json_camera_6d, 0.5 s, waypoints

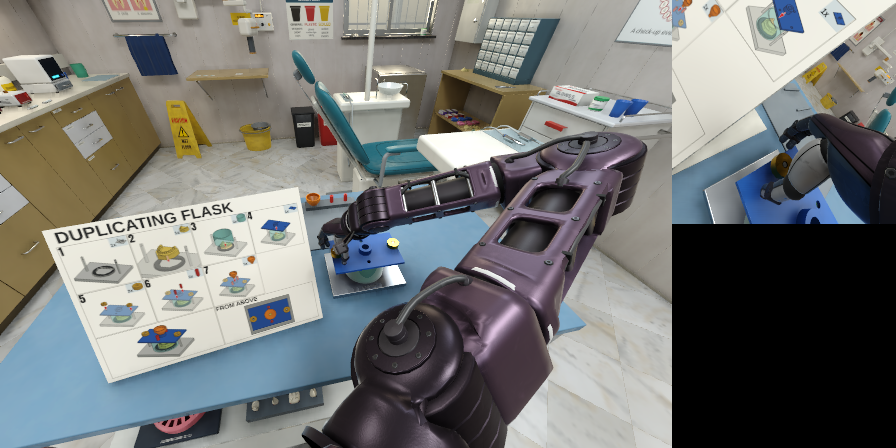R -4 68 577, 0 76 65, -65 -50 57, 56, tips 12 5 105, 20 73 105, 5 73 105, -8 34 55, -18 33 49. Base. Head -57 41. Camera 530, 0 -75 -66
{"arm": {"position": [-0.004, 0.068, 0.577], "rotation": [-0.756, 0.425, -0.497, -0.654, -0.496, 0.571], "gripper": 0.056, "thumb": [0.012, 0.005, 0.105], "index": [0.020, 0.073, 0.105], "middle": [0.005, 0.073, 0.105], "ring": [-0.008, 0.034, 0.055], "little": [-0.018, 0.033, 0.049]}, "base": [0.000, 0.000, 0.000], "head": [-0.999, 0.720]}

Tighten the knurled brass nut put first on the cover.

{"arm": {"position": [0.003, 0.067, 0.580], "rotation": [-0.286, 0.635, -0.718, -0.958, -0.182, 0.221], "gripper": 0.055, "thumb": [0.012, 0.005, 0.105], "index": [0.020, 0.073, 0.105], "middle": [0.005, 0.073, 0.105], "ring": [-0.008, 0.034, 0.055], "little": [-0.018, 0.033, 0.049]}, "base": [0.000, 0.000, 0.000], "head": [-0.999, 0.720]}
